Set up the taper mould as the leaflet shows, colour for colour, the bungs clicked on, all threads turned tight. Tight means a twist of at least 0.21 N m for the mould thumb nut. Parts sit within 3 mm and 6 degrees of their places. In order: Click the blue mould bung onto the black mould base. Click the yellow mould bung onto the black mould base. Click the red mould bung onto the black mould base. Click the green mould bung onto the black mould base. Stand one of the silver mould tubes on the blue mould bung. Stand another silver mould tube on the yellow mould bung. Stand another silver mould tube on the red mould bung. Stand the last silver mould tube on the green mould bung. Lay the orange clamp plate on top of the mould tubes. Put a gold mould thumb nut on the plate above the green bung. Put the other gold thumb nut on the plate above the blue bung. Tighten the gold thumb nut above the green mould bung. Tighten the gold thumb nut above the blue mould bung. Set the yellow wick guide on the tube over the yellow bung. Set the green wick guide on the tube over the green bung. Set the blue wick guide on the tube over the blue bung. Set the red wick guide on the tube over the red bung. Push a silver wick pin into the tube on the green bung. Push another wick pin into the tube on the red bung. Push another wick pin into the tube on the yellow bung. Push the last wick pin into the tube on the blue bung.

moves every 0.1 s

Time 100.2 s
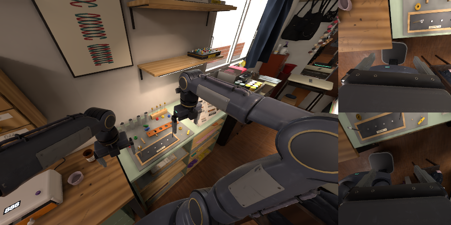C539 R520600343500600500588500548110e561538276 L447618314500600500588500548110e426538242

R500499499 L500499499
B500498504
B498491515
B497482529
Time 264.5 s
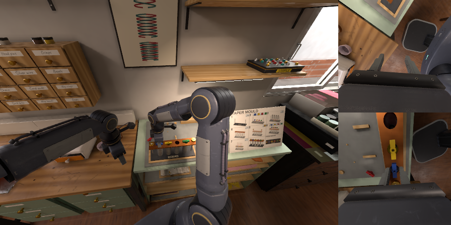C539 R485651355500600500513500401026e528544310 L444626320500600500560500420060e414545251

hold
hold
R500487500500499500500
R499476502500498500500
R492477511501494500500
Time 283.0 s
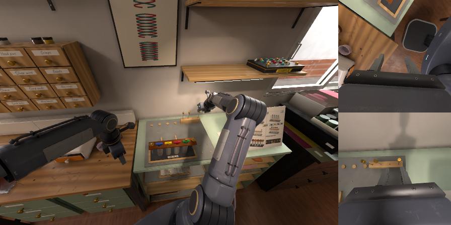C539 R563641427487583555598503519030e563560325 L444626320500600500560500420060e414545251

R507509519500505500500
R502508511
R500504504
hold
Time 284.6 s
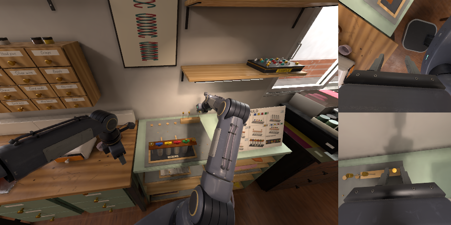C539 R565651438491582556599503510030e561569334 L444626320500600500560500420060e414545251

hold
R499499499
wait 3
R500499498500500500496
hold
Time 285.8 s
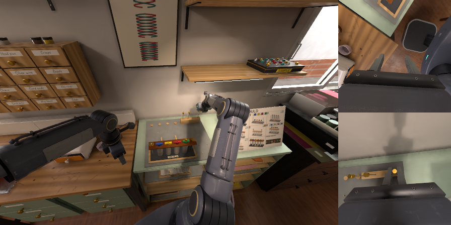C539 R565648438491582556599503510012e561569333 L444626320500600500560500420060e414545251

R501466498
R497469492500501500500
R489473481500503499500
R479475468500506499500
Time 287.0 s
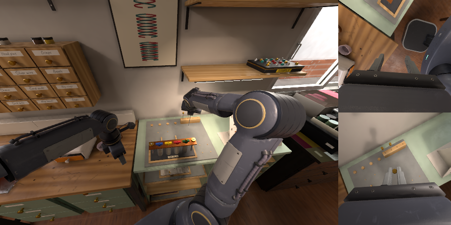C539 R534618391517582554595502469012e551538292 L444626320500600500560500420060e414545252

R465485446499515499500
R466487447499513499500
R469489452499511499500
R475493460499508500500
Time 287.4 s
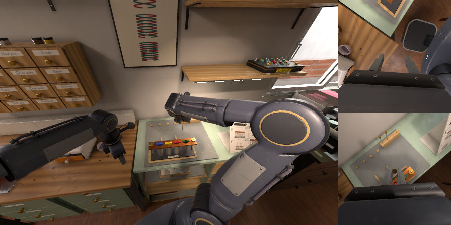C539 R520613369527582549587501451012e556538287 L444626320500600500560500420060e414545252

R479498468500506500500
R485503478
R493508489499502499500
R498509496
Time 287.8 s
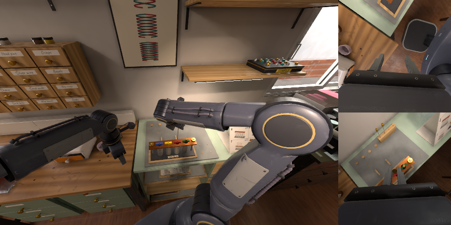C539 R514614360531582547584500446012e554538287 L444626320500600500560500420060e414545252

R500504498500500500500
R500500499
R500499499
hold
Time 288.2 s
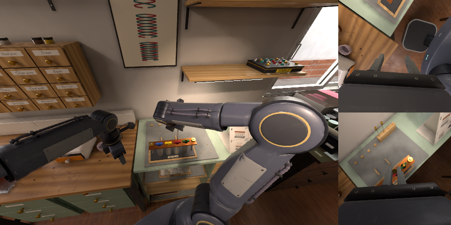C539 R514615360531583547584500446012e554538288 L444626320500600500560500420060e414545252

hold
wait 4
R501505499
R501511499
R500513499
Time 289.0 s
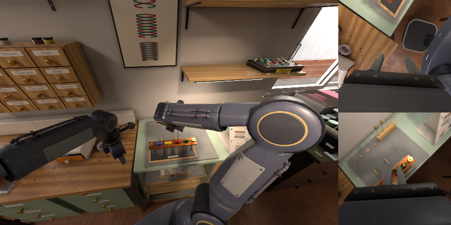C539 R514618360531583547584500446012e553538288 L444626320500600500560500420060e414545252

R500514499
R500520499
R500527498
R500533499
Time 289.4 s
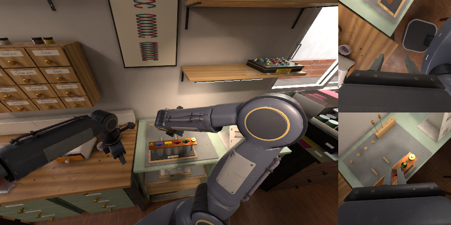C539 R514627360531582547584500446012e548537291 L444626320500600500560500420060e414545252

R499536499
R500534499
R500528499
R500521498
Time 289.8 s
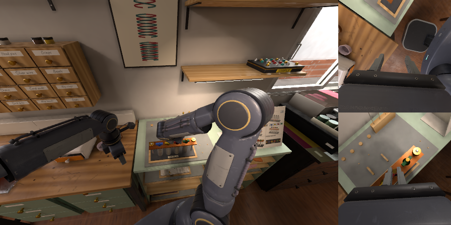C539 R514642360531582547584500446012e538538297 L444626320500600500560500420060e414545252

R500514498
R500506499
R500501499
hold
hold
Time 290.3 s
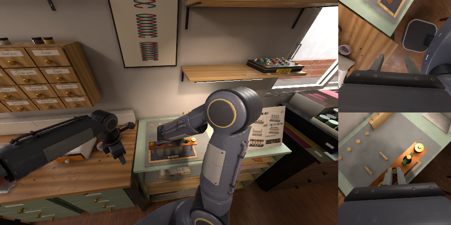C539 R514646360531583547584500446012e535538299 L444626320500600500560500420060e414545252

R500499499500500500513
hold
hold
hold
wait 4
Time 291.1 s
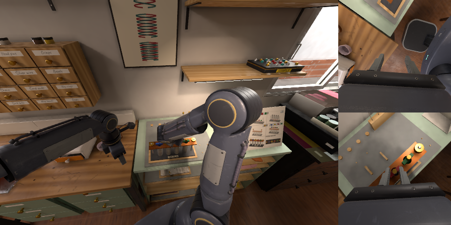C539 R514646360531583547584500446025e535538299 L444626320500600500560500420060e414545252

R501488500
R502477503500499500500
R505475515500496500500
R509479531500492500500
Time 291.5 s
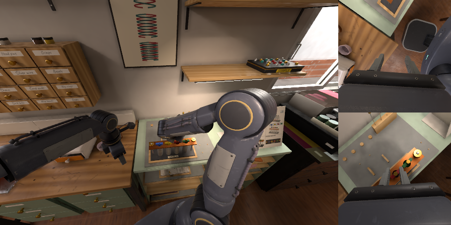C539 R514640361530583548585500447025e541538296 L444626320500600500560500420060e414545252

R513486547500487500500
R516493557501484500505
R517499561501481500500
R516502561501479499500
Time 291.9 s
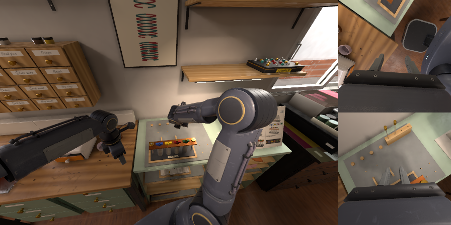C539 R521635387517583553595500469025e542539301 L444626320500600500560500420060e414545252

R515505561501479499500
R515508561501479500500
R515510557502482501500
R513510550502485501500
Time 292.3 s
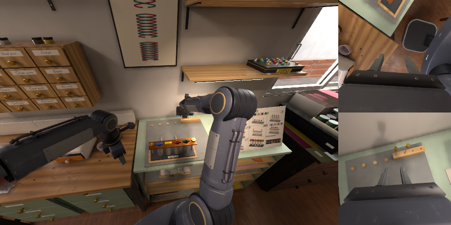C539 R528639413501582557600500498030e545547316 L444626320500600500560500420060e414545251

R510511543501488500500
R506512533500492500500
R502511521
R500509512501498500500
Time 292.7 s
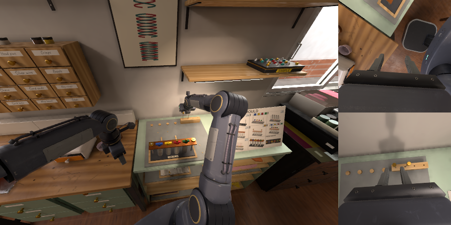C539 R531644428494582557599500511030e550558327 L444626320500600500560500420060e414545251

R499505504
hold
R500499499
hold
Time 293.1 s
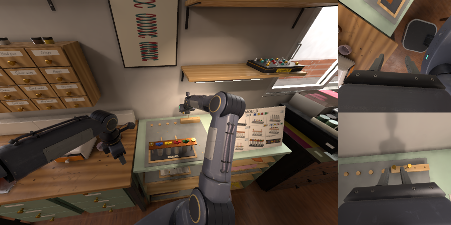C539 R531645430494582557599499512030e550559329 L444626320500600500560500420060e414545251

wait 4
R499498498
hold
hold
hold
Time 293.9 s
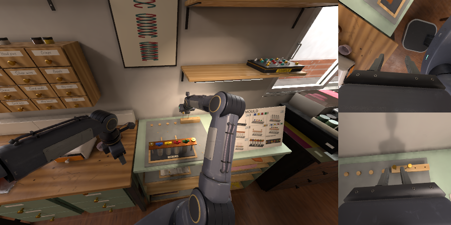C539 R531645430494582557599499512030e550559329 L444626320500600500560500420060e414545251

R498506503
R497513507
R497514508
R499510506500500500479
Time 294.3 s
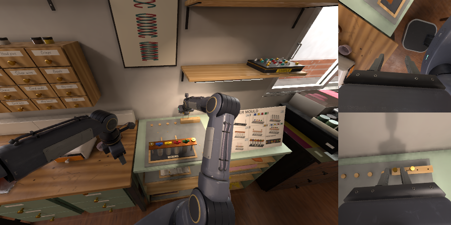C539 R530651433493582557599499512030e549562332 L444626320500600500560500420060e414545251

R499505503
hold
R499499499
hold
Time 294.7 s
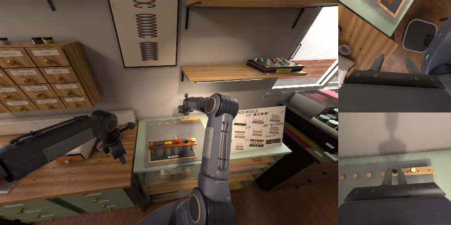C539 R530651434493582557599499512013e549564334 L444626320500600500560500420060e414545251

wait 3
R500499499500500500496
hold
hold
R500487498
R500474498
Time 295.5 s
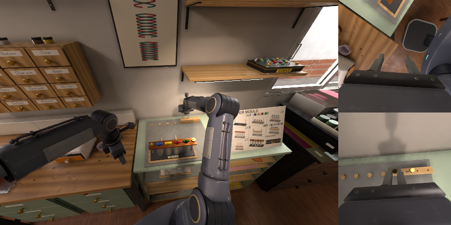C539 R530648434494582557599499512012e549563333 L444626320500600500560500420060e414545251

R499466497
R498464495
R493463484500501500500
R487464469500503500500e499475472
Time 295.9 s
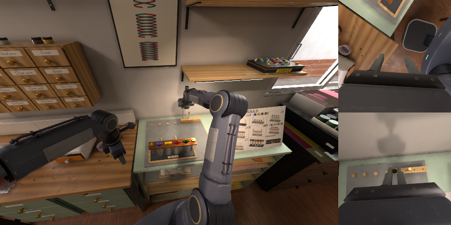C539 R529635430494582557599500512012e549556326 L444626320500600500560500420060e414545251

R483469456500506500500
R479471447500507500500
R477475443499508500500
R477479442498509500500
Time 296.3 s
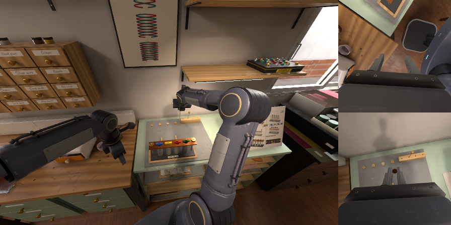C539 R519621407500582557600500500012e548544309 L444626320500600500560500420060e414545251

R477481440499509500500
R477483439499510500500
R477485440499509500500
R476487440499508500500
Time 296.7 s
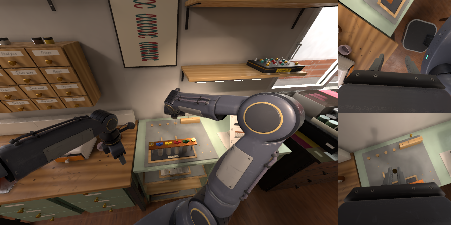C539 R509614381508582556599500487012e552539294 L444626320500600500560500420060e414545252

R478490444499507500500
R480493450499506500500
R483498459499505500500
R487503469499503500500
